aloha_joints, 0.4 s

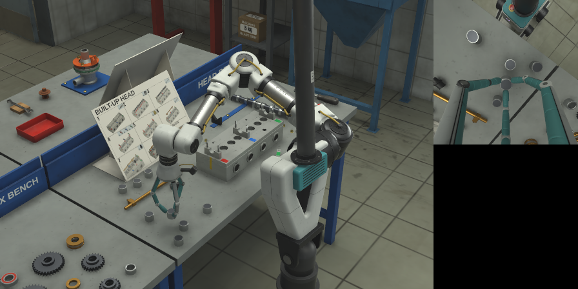R joints 116 3 -104 113 104 -70 6, 426 164 70, 1 0 -100, -16 99 0, 26, tips 0 -19 199, 17 11 199, -17 10 199. Torso joints 276. Base. Camera -820 1219 1388, 58 -60 -54, -72 -69 -2
[2.031, 0.048, -1.820, 1.975, 1.816, -1.228, 0.112, 0.15, 0.000, -0.019, 0.199, 0.017, 0.011, 0.199, -0.017, 0.010, 0.199, 0.276, 0.000, 0.000, 0.000]

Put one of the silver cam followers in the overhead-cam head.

[2.127, 0.337, -1.848, 2.096, 1.895, -1.275, 0.278, 0.07, 0.000, -0.006, 0.195, 0.000, 0.000, 0.193, 0.000, 0.000, 0.193, 0.279, 0.000, 0.000, 0.000]
